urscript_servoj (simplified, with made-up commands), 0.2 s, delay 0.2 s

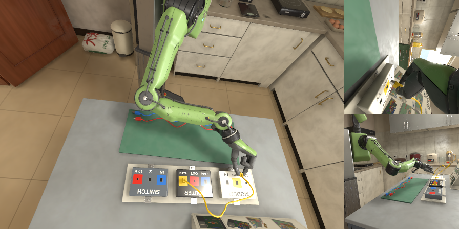R joints -5 53 106 -47 -8, 523 -514 940, 32 -79 -51, 93 35 4, 1, tips 17 35 124, 16 57 126, 6 45 63, -10 43 55. Torso joints 706. Base. Camera 252 -754 1538, -11 50 -86, 91 40 12
servoj([-0.0841, 0.9287, 1.8435, -0.8269, -0.1474])
rq_move(252)
set_thumb([0.017, 0.035, 0.124])
set_index([0.016, 0.057, 0.126])
set_middle([0.006, 0.045, 0.063])
set_ring([-0.010, 0.043, 0.055])
set_torso([0.706])
set_base([0.000, 0.000, 0.0000])

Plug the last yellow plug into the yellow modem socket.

servoj([-0.0876, 0.9308, 1.8312, -0.8020, -0.2063])
rq_move(255)
set_thumb([0.017, 0.045, 0.121])
set_index([0.018, 0.046, 0.122])
set_ring([-0.010, 0.042, 0.056])
set_base([0.000, 0.000, 0.0004])
